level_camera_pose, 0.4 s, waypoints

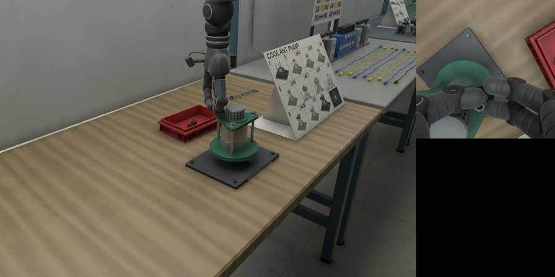R 22 370 895, -1 100 0, -18 0 98, 0, tips 0 -12 157, 15 7 159, -15 10 159. Base. Camera 520, 0 46 89, 100 0 0
R506593474499600500482500598000t500500500i500500500m500500500 B500500500

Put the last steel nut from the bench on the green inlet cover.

R506593473499600500482500598012t500493500i500509500m500507500
